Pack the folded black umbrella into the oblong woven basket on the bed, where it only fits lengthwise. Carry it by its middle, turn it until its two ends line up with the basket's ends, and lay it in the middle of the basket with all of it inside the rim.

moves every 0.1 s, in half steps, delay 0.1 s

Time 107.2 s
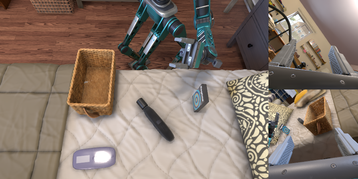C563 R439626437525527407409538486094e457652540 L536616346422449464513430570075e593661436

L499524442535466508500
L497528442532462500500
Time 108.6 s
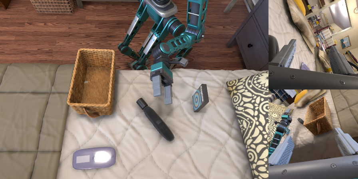C563 R439626437525527407409538486094e457652540 L528645314500503400438422498075e581666419

L491540491540474483500e428504466
L491538493543478485500e429498464
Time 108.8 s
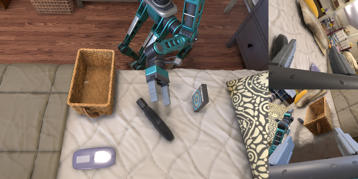C563 R439626437525527407409538486094e457652540 L527649313512517402434428480075e572667415

L492536497545482485500e429494464
L492534499547486487500e431490463
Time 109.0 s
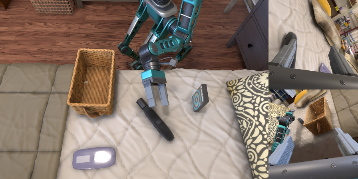C563 R439626437525527407408538486094e457652540 L526653312520532407432437463075e565667411

L492532499549488486500e435484461
L492530499549492486500e441480458
